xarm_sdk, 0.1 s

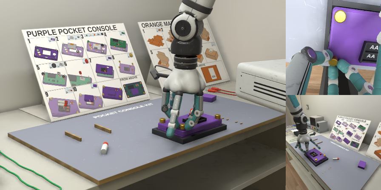R 332 239 61, 0 0 -100, -52 -86 0, 14, tips 0 -15 147, 102 -33 138, 8 12 147, -9 12 147, -103 -33 138. Base. Camera -617 859 424, 86 -45 -25, -46 -89 2
arm.set_servo_cartesian([331.6, 239.0, 60.7, 179.9, 0.0, -31.1])
arm.set_gripper_position(77)
arm.move_thumb(0.0, -15.2, 146.9)
arm.move_index(102.0, -33.2, 138.2)
arm.move_middle(8.0, 12.3, 147.0)
arm.move_ring(-9.4, 12.4, 146.9)
arm.move_little(-103.2, -33.1, 137.6)
base.move(0.0, 0.0, 0.0)

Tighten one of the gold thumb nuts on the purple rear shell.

arm.set_servo_cartesian([331.6, 239.1, 61.0, 179.9, 0.0, -10.6])
arm.set_gripper_position(100)
arm.move_thumb(0.0, -18.2, 146.9)
arm.move_index(102.5, -33.1, 137.5)
arm.move_middle(10.0, 15.3, 147.0)
arm.move_ring(-11.4, 14.4, 146.9)
arm.move_little(-103.9, -33.6, 137.4)
base.move(0.2, -0.1, 0.0)
